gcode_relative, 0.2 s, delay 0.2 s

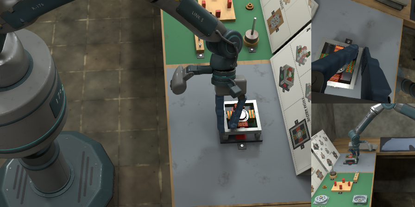R 674 -163 59, 2 -57 -82, -100 -3 0, 14. Base. Camera 520 -824 1184, -3 55 -83, 100 0 -4

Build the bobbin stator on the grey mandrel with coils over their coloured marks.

G91 G1 X-0.1 Y5.7 Z26.0 A5.7 B-2.4 C1.0 S40.4
